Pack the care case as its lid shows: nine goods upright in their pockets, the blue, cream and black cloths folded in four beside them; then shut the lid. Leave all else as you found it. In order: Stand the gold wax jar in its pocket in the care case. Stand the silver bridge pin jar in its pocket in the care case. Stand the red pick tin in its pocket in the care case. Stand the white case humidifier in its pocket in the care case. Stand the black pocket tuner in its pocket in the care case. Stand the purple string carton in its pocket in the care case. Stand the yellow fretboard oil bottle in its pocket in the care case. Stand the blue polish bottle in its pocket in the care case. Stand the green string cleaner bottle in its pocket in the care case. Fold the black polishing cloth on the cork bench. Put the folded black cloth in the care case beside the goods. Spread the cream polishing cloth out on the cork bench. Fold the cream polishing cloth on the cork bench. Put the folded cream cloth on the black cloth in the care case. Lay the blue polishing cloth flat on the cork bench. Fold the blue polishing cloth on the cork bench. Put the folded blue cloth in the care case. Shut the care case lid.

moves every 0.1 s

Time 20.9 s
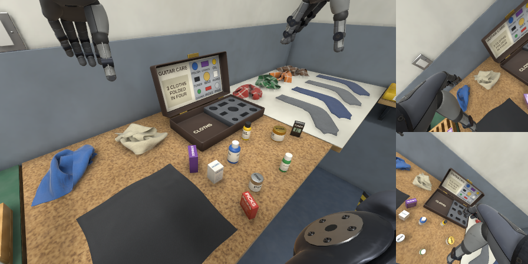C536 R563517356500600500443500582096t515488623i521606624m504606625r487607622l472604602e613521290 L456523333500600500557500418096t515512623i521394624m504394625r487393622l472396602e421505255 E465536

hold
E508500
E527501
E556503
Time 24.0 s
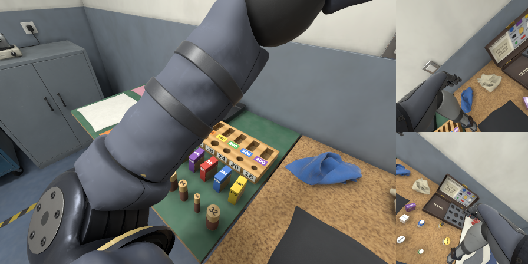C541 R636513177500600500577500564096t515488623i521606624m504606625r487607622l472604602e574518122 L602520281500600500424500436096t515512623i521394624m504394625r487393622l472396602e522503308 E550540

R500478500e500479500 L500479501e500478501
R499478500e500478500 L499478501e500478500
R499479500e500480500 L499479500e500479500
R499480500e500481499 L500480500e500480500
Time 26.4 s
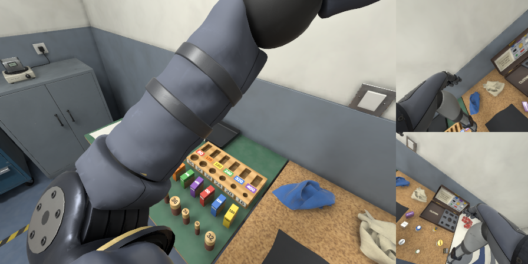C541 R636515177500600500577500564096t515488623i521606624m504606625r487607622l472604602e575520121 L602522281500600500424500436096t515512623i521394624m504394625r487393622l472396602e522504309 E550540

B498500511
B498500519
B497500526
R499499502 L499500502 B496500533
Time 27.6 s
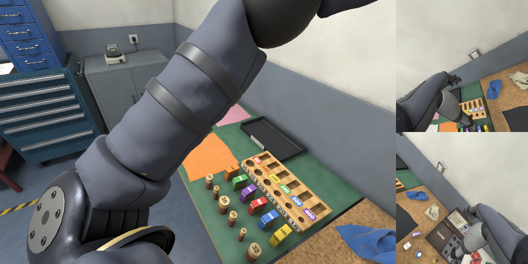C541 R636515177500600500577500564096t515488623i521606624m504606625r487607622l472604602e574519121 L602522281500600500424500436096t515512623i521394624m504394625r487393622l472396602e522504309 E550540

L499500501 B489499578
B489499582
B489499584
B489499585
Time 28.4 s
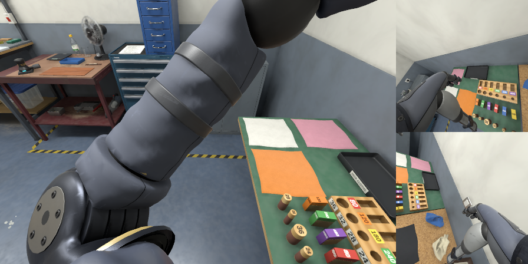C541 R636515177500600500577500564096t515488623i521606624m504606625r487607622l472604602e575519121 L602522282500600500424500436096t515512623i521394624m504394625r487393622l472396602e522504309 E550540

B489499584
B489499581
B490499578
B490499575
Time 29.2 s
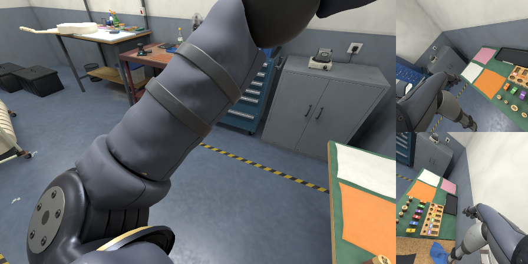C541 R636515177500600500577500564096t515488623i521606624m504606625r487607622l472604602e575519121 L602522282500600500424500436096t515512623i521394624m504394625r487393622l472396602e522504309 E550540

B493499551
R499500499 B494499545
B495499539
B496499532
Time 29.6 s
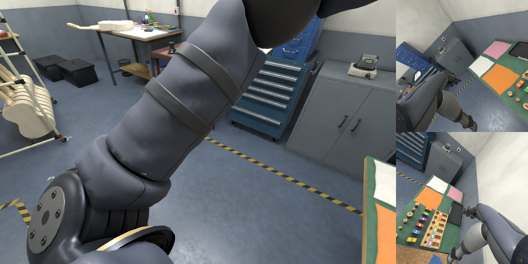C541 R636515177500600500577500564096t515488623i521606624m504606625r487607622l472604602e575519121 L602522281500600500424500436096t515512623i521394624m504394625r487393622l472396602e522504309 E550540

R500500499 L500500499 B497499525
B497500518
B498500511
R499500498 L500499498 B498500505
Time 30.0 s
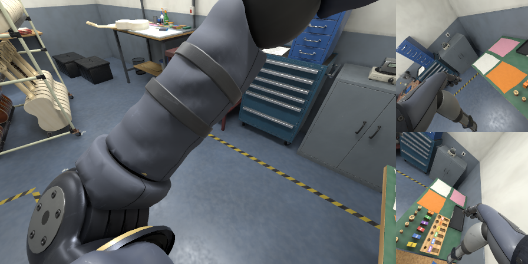C541 R636515177500600500577500564096t515488623i521606624m504606625r487607622l472604602e575520121 L602522281500600500424500436096t515512623i521394624m504394625r487393622l472396602e522504309 E550540

B493500501
B482500500
L498499499 B468500499
B456500497
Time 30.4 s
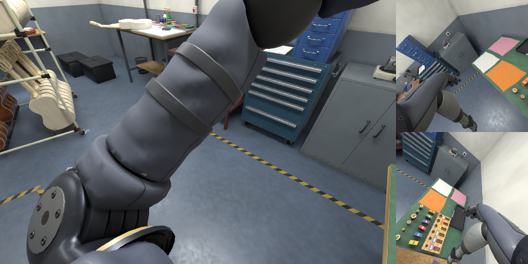C541 R635516177499600499576501564096t515488623i521606624m504606625r487607622l472604602e573520120 L602522281499600500424499435096t515512623i521394624m504394625r487393622l472396602e520504307 E550540

B447500496
B440500496
B436500497
B434500498
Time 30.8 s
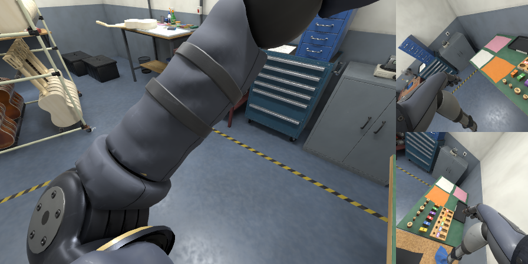C540 R635515177500600500577500564096t515488623i521606624m504606625r487607622l472604602e575520121 L602522281500600500424500436096t515512623i521394624m504394625r487393622l472396602e522504309 E550540

B436500498
B441500499
B448500499
R502500502 B457500499
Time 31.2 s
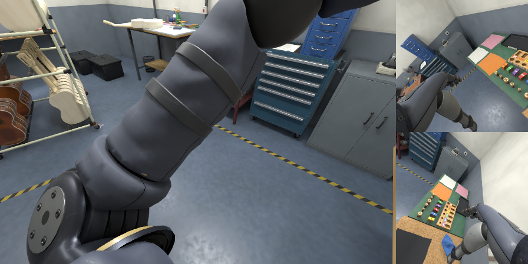C540 R635515177500600500577500564096t515488623i521606624m504606625r487607622l472604602e575520122 L602521281500600500424500436096t515512623i521394624m504394625r487393622l472396602e523504309 E550540

B468500499
B481500499
hold
B500500496
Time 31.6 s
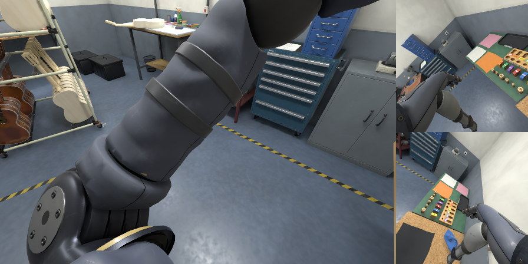C540 R636515177501600500577499564096t515488623i521606624m504606625r487607622l472604602e575520122 L602521281500600500424500436096t515512623i521394624m504394625r487393622l472396602e523504310 E550540

B502500490
B502500482
B503500473
R497499496 B503500465
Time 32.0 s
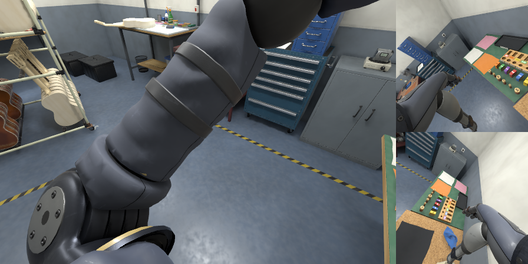C541 R636515177500600500577500564096t515488623i521606624m504606625r487607622l472604602e575520121 L602522281500600500424500436096t515512623i521394624m504394625r487393622l472396602e522504308 E550540

L500500498 B504500458
B504500451
B505500445
R500500500 L500500500 B506500439
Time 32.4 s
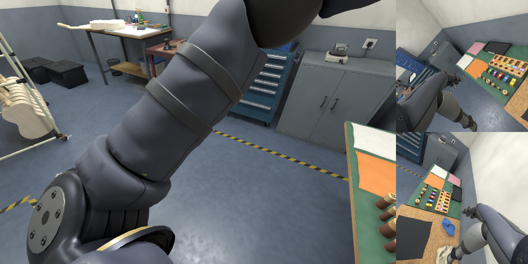C541 R635515176500600500577500564096t515488623i521606624m504606625r487607622l472604602e574520121 L602522281500600500424500436096t515512623i521394624m504394625r487393622l472396602e522504308 E550540

L499499498 B507500434
R499500498 B507500428
B507500424
B507500421
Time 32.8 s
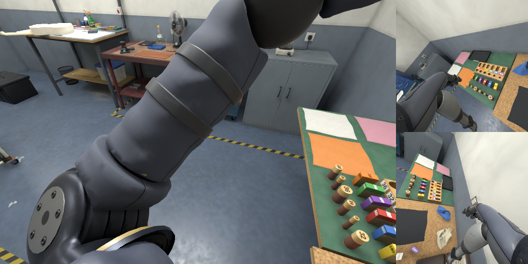C541 R635515176500600500577500564096t515488623i521606624m504606625r487607622l472604602e574520121 L602522281500600500424500436096t515512623i521394624m504394625r487393622l472396602e522504308 E550540

B508500419
B508500416
L500500500 B508500415
B508499414
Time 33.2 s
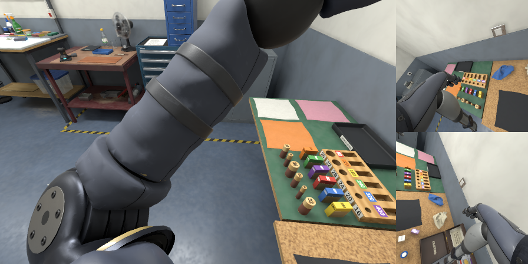C541 R635515176500600500577500564096t515488623i521606624m504606625r487607622l472604602e574520121 L602522281500600500424500436096t515512623i521394624m504394625r487393622l472396602e522504308 E550540

B508499414
B508499415
B508499417
R499499500 B508500420
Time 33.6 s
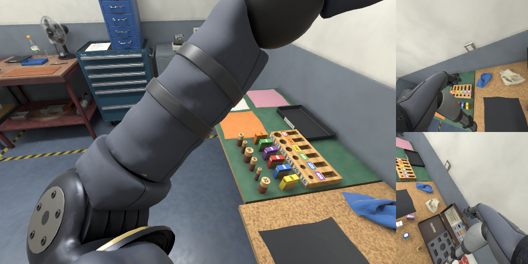C540 R635515176500600500577500564096t515488623i521606624m504606625r487607622l472604602e572520119 L602522281500600500424500436096t515512623i521394624m504394625r487393622l472396602e525504308 E550540

B508500423
B507500426
B507500430
B506500435
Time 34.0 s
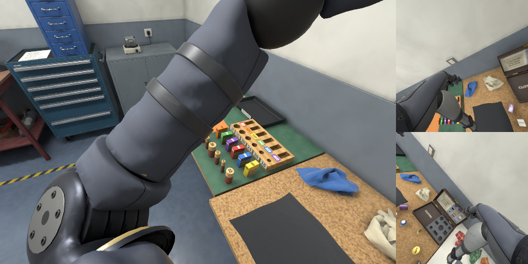C541 R635515176500600500577500564096t515488623i521606624m504606625r487607622l472604602e574520121 L602522281500600500424500436096t515512623i521394624m504394625r487393622l472396602e522504308 E550540

B506500441
B505500447
R499500502 B504500454
R500500502 L499500502 B504500461
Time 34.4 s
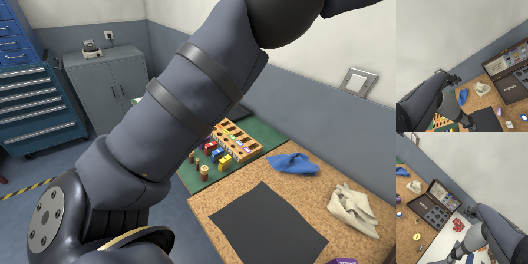C540 R635515176500600500577500564096t515488623i521606624m504606625r487607622l472604602e574520121 L602522281500600500424500436096t515512623i521394624m504394625r487393622l472396602e522504308 E550540

B503500468
R500499501 B503500476
L499500501 B502500483
R499500502 B501500491
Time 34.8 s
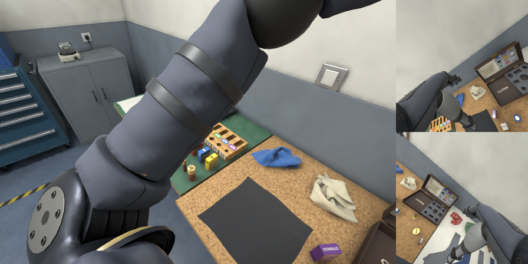C540 R635515176500600500577500564096t515488623i521606624m504606625r487607622l472604602e574520121 L602522281500600500424500436096t515512623i521394624m504394625r487393622l472396602e522504309 E550540

hold
hold
hold
R500499500
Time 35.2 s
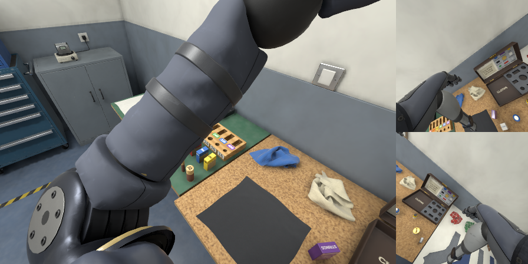C541 R635515177500600500577500564096t515488623i521606624m504606625r487607622l472604602e575520121 L602522281500600500424500436096t515512623i521394624m504394625r487393622l472396602e522504309 E550540

hold
hold
hold
E499500
E485502
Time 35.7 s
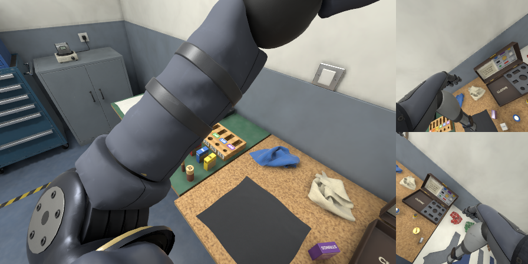C541 R636515177500600500576500565096t515488623i521606624m504606625r487607622l472604602e575520121 L602522281500600500424500435096t515512623i521394624m504394625r487393622l472396602e522504309 E550540

E458507
E425513
E392519
E368524
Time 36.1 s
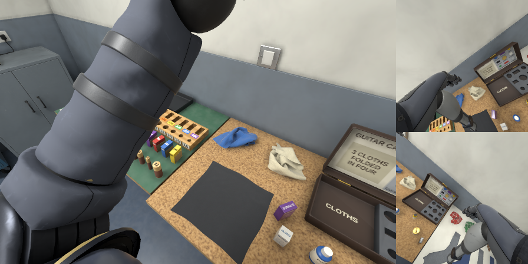C544 R644514223500600500552500585096t515488623i521606624m504606625r487607622l472604602e605518151 L580520311500600500448500414096t515512623i521394624m504394625r487393622l472396602e495503312 E531543

E353526
E351526
E360525
E382521
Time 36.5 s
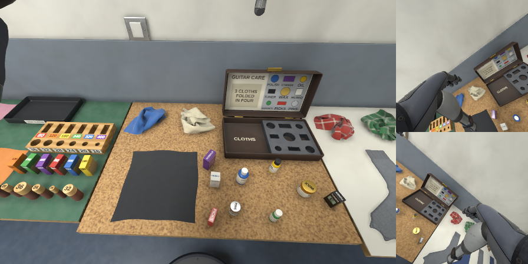C550 R620511309500600500493500600096t515488623i521606624m504606625r487607622l472604602e630516227 L516518343500600500507500400096t515512623i521394624m504394625r487393622l472396602e447500294 E496550

E413516
E449509
hold
hold
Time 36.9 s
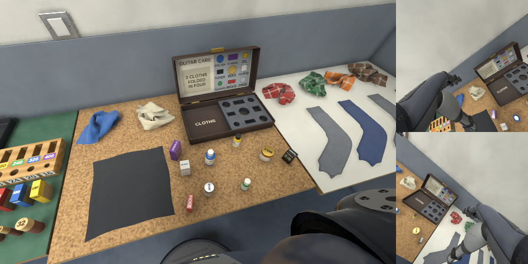C552 R599510335500600500470500595096t515488623i521606624m504606625r487607622l472604602e627515257 L490517344500600500530500405096t515512623i521394624m504394625r487393622l472396602e433499280 E482552

hold
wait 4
Rr500498500
Ri501500500m501500500r500475500l501490505
Ri502500500m502500500r501445484l504460505
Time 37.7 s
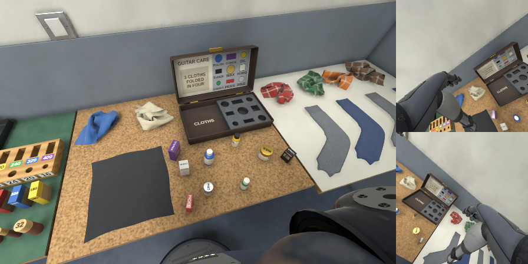C552 R598510335500600500469500595096t515488623i522605624m504606625r487590622l472598606e627515258 L489517344500600500531500405096t515512623i521394624m504394625r487393622l472396602e433499280 E482552

Ri502500500r502441459l507438483
Rr502462446l506448456
Rr501488462l503476456
Rr501499484l500498474
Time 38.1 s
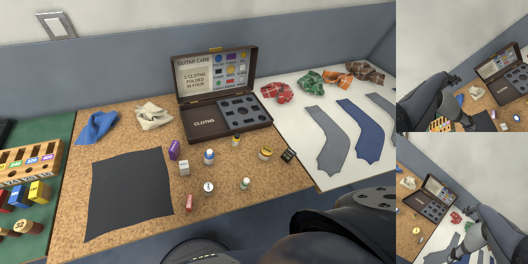C552 R598510335500600500469500595096t515488623i523606624m506606625r489540568l479538565e627515258 L489517344500600500531500405096t515512623i521394624m504394625r487393622l472396602e433499280 E482552

Rl500501494
Rr500500499l501500498
R500502501r500500499l501500498
R499507505500501498500
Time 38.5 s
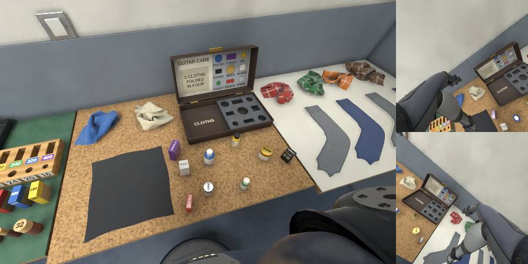C552 R598511336500600500470500595096t515488623i523606624m506606625r490540566l479539561e627515258 L489517344500600500531500405096t515512623i521394624m504394625r487393622l472396602e433499280 E482552

R499515510500502496500e499498497
R499523514500503494500e499496494
R500530516500504493500e499497494
R501538517501503493500e500499494
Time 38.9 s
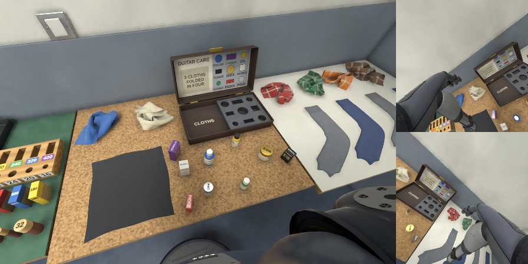C552 R599522342509600500474503597096t515488623i523606624m506606625r490540566l479539560e627514256 L489517344500600500531500405096t515512623i521394624m504394625r487393622l472396602e433499280 E482552

R502545517501502493500e501501494
R502551517501501494500e502504494
R500557516502499496500e504509496
R496559515503497500500e507515498
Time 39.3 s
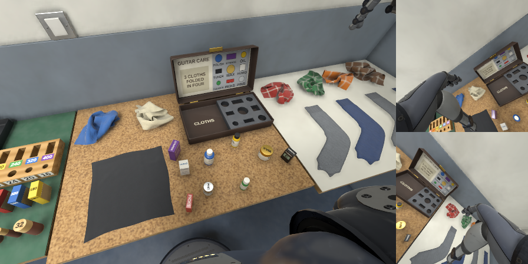C552 R599544349517599502474503597096t515488623i523606624m506606625r490540566l479539560e627516254 L489517344500600500531500405096t515512623i521394624m504394625r487393622l472396602e433499280 E482552

R490559514504496503500e509519500
R484559512505494505500
R476556508505492506500
R471551504504491507500e507522505
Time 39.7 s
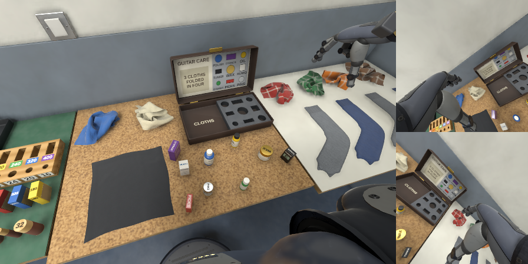C552 R591569354508599509465494594096t515488623i523606624m506606625r490540566l479539560e631524255 L489517344500600500531500405096t515512623i521394624m504394625r487393622l472396602e433499280 E482552

R468545500504491507500e506521506
R466538497503491508500e505519506
R468531495503492507500e503515506
R473524494502493506500e502512505
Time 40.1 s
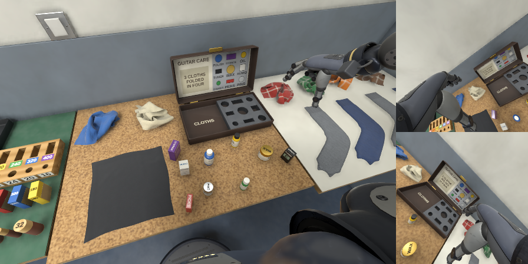C552 R577585353497599514455486588096t515488623i523606624m506606625r490540566l479539560e633532258 L489517344500600500531500405096t515512623i521394624m504394625r487393622l472396602e433499280 E482552

R478517494502494505500e501508504
R485510496501496504500e501504502
R492505498e501502501
Re501502500
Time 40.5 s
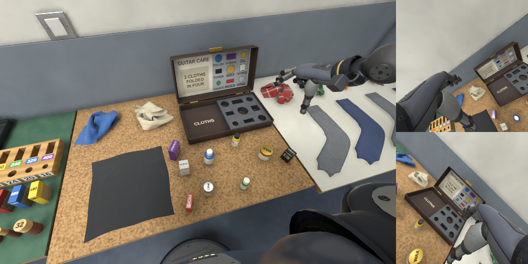C552 R571588352491599515451483586096t515488623i523606624m506606625r490540566l479539560e633535259 L489517344500600500531500405096t515512623i521394624m504394625r487393622l472396602e433499280 E482552

hold
hold
R499507497499502500500t500502501i500498501m500497500
R498517494498504499500t500506502i500494502l500500499
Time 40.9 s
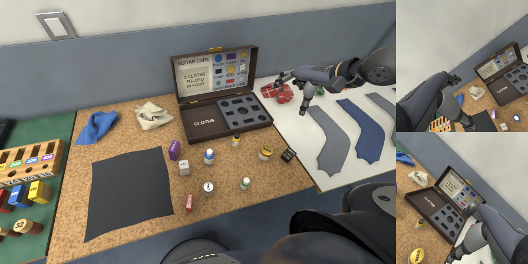C552 R571591351492599514453484587096t515489623i523605625m506605625r490540566l479539560e633535259 L489517344500600500531500405096t515512623i521394624m504394625r487393622l472396602e433499280 E482552

R498527491497507499500t500503501i500495501
R497534490497508499500t500507501i501495500m500495500
R496538489496509498500i501497499
R496539488495510498500i500496500m500495500
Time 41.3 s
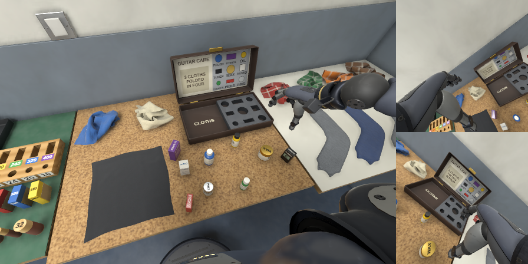C552 R570605346495599509464490593087t515497625i524598625m506600625r490540566l479539559e633536262 L489517344500600500531500405096t515512623i521394624m504394625r487393622l472396602e433499280 E482552

R496538488496510498500t500503500i500495500m500495500
R497538489496509498500t500503500i500494500m501495500
R496538489496509498500t500503500m501495500
R496537489496509498500t500503500i500495500m500495500
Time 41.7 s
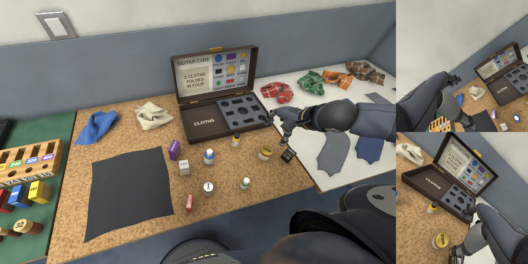C552 R569622341499600504477496597077t515500625i524591625m507594625r490540566l479539559e633541268 L489517344500600500531500405096t515512623i521394624m504394625r487393622l472396602e433499280 E482552

R497530491496508499500t500503499i500496500m500495500
R498521493497506499500m500495500
R499511496t500503500
Rt500505500i500497500m500497500
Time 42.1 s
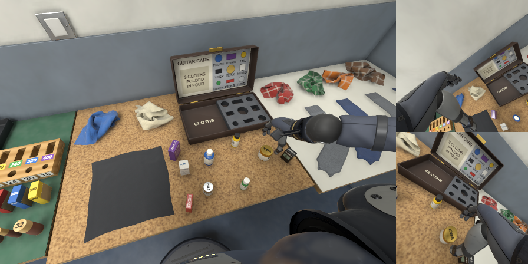C552 R568630339500600500483500599069t515504624i524588625m506588625r490540566l479539559e632546273 L489517344500600500531500405096t515512623i521394624m504394625r487393622l472396602e433499280 E482552

Rt500511500i500495500m500495499r500500498l500501498
Rt500503500i500499500m500499500r500501500l500501500
R500500500t500499500i500502500r500500501l500500501
R500505500r500500501
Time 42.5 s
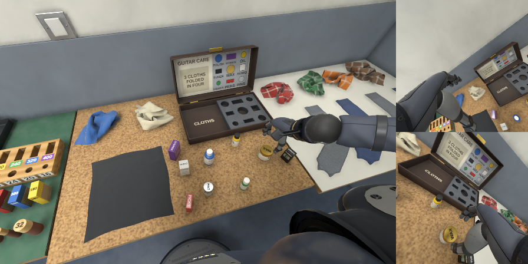C552 R568630339500600500483500599063t515508624i524586625m506586625r490540566l479539559e632546273 L489517344500600500531500405096t515512623i521394624m504394625r487393622l472396602e433499280 E482552

R501510499t500499500i500501500m500499500
R501516499i500499500m500499500
R501521499t500501500i500499500
R501521499i500499500
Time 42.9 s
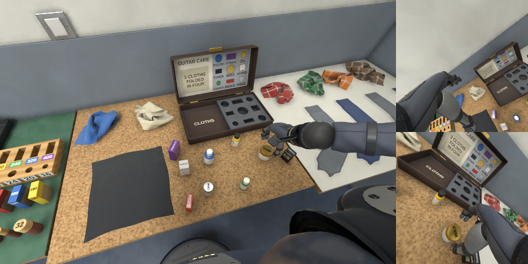C552 R568637338500600500483500599063t515508624i524586625m506586625r490540566l478539560e632548275 L489517344500600500531500405096t515512623i521394624m504394625r487393622l472396602e433499280 E482552

R501519499
R500516499
R500513499
R500510500
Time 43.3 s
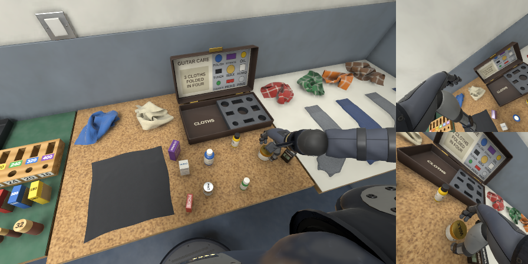C552 R569644338500600500483500599063t515508624i524586625m506586625r490540566l478539560e631552278 L489517344500600500531500405096t515512623i521394624m504394625r487393622l472396602e433499280 E482552

R500507500
R500504500
hold
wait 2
Rt500509500i500491500m500492500
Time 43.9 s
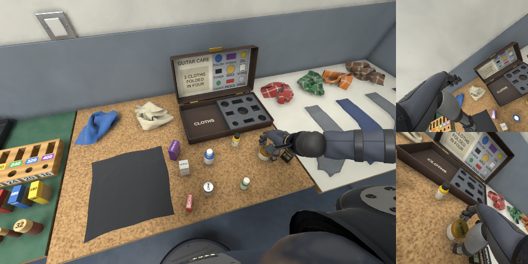C552 R569645338500600500483500599063t515508624i524586625m506586625r490540566l478539560e631553278 L489517344500600500531500405096t515512623i521394624m504394625r487393622l472396602e433499280 E482552

Rt500512500i500488500m500488500
Rt500502500i500499500m500499500
Rt500506500i500498500m500498500r500500499l500500499
Rt500511498i499495499m500495498r500500497l501500497
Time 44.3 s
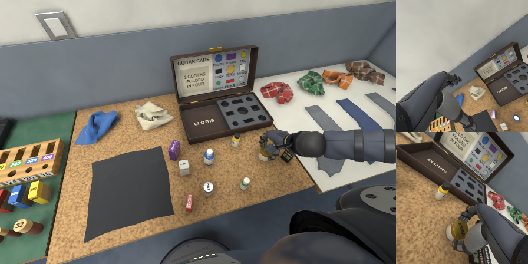C552 R569645338500600500483500599049t515515624i524579625m506580625r490540566l478539560e631553278 L489517344500600500531500405096t515512623i521394624m504394625r487393622l472396602e433499280 E482552

Rt501516497i499491499m500491498
Rt501512498r500500497l501501497
Rt501513498i500492499m500493499r500500497l501501497
Rr500500497
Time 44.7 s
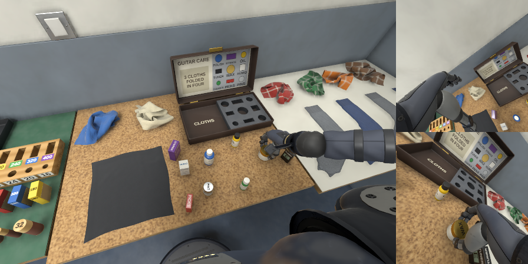C552 R569645338500600500483500599042t515520624i524576625m507576625r490540562l479540556e631553278 L489517344500600500531500405096t515512623i521394624m504394625r487393622l472396602e433499280 E482552

Rr500500497l500500498
Ri499493499r500500497l500500498
hold
Rr500501498l500501498
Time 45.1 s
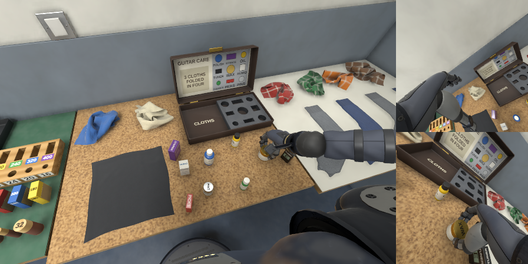C552 R569645338500600500483500599041t515519624i524576625m507576625r491540558l479540553e631553278 L489517344500600500531500405096t515512623i521394624m504394625r487393622l472396602e433499280 E482552

R499496500
R499491499
R500483499r499501499l500501499
R500476500
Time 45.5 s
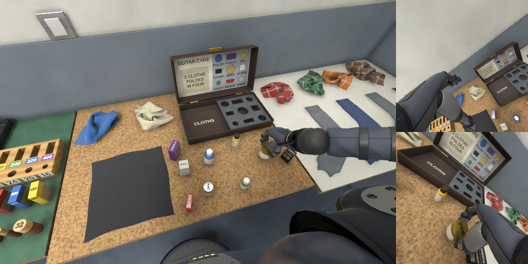C552 R569640338500600500483500599041t515519624i524576625m507576625r490541557l478541551e631551277 L489517344500600500531500405096t515512623i521394624m504394625r487393622l472396602e433499280 E482552

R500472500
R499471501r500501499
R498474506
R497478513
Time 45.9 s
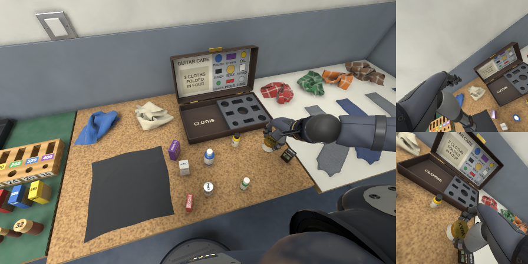C552 R568629340500600500483500599041t515519624i524576625m507576625r490542556l478542551e632546273 L489517344500600500531500405096t515512623i521394624m504394625r487393622l472396602e433499280 E482552

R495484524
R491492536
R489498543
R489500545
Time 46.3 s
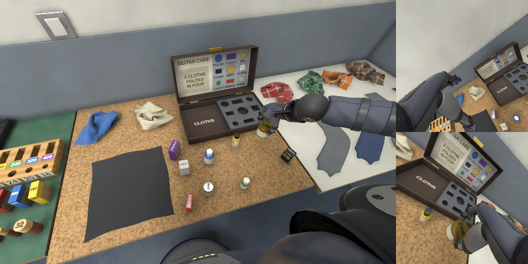C552 R564626355500600500483500599041t515519624i524576625m507576625r490542556l478542551e630553281 L489517344500600500531500405096t515512623i521394624m504394625r487393622l472396602e433499280 E482552

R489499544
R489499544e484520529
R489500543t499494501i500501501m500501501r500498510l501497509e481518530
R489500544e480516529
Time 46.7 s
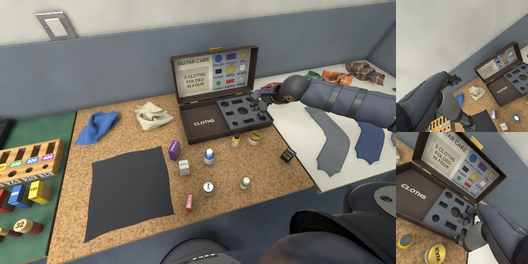C552 R560626374500600500483500599030t516527623i523571625m507572625r490540561l479539555e623562293 L489517344500600500531500405096t515512623i521394624m504394625r487393622l472396602e433499280 E482552

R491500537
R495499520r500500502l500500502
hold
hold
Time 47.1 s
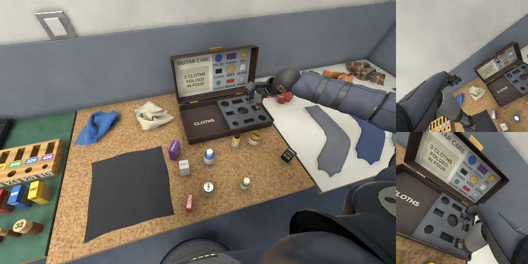C553 R558626381500600500483500599037t515521624i524573626m507573625r490540566l479539560e618565300 L489517344500600500531500405096t515512623i521394624m504394625r487393622l472396602e433499280 E482552

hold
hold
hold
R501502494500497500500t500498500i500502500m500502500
